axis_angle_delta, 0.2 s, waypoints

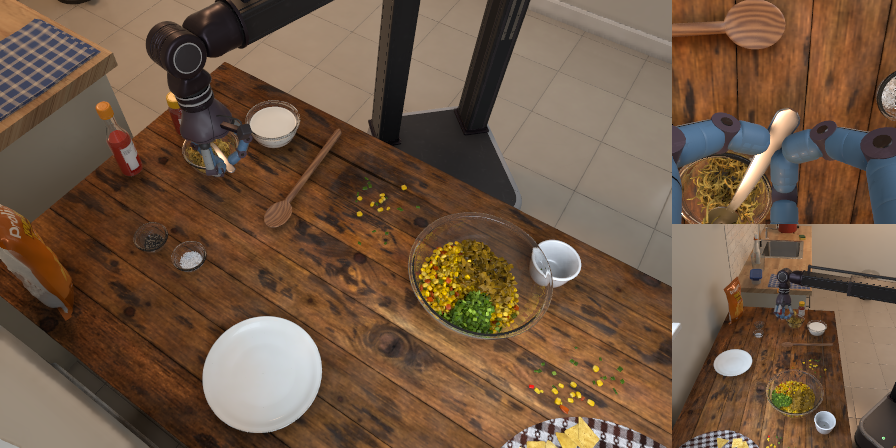R 528 -723 133, 14 12 -98, 31 -95 -7, 6, tips 0 -19 133, 6 4 132, -6 4 132. Camera 1195 -646 916, -54 11 -83, 19 98 1

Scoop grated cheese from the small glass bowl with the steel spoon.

position: -0.1 -2.6 2.2; rotation: 0.18 -0.76 -0.62 20.3; gripper: 0.0; thumb: 0.0 0.3 -0.2; index: -0.3 -0.2 -0.3; middle: 0.4 -0.3 -0.3
